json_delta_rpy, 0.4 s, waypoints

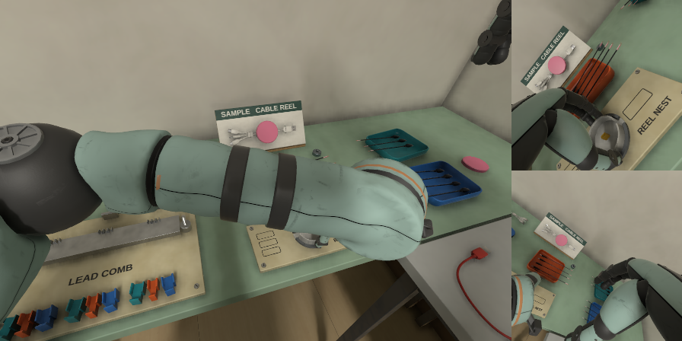R 435 -212 318, 0 0 -100, 100 -5 0, 73, tips 13 -4 105, 18 81 106, 3 82 105. L 514 -133 25, 1 0 -100, -99 -11 -1, 45, tips 13 -9 104, 18 -67 105, 3 -67 105. Base. Camera 285 -9 368, 74 -7 -67, -7 -100 3

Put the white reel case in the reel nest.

{"right": {"position": {"x": 70.5, "y": 4.9, "z": -50.0}, "rotation": {"roll": 0.1, "pitch": -0.1, "yaw": -12.6}, "grip": 0.52, "thumb": {"thumb_x": 0.0, "thumb_y": 14.0, "thumb_z": 0.0}, "index": {"index_x": 0.0, "index_y": -14.5, "index_z": 0.0}, "middle": {"middle_x": 0.0, "middle_y": -15.5, "middle_z": 0.0}}, "left": {"position": {"x": 5.3, "y": 4.6, "z": 20.0}, "rotation": {"roll": 0.0, "pitch": 0.5, "yaw": 0.0}, "grip": 0.66, "thumb": {"thumb_x": 0.0, "thumb_y": 4.7, "thumb_z": 0.0}, "index": {"index_x": 0.0, "index_y": -5.9, "index_z": 0.0}, "middle": {"middle_x": 0.0, "middle_y": -5.3, "middle_z": -0.1}}, "base": {"forward": 0.0, "left": -0.3, "turn_left": 0.0}}
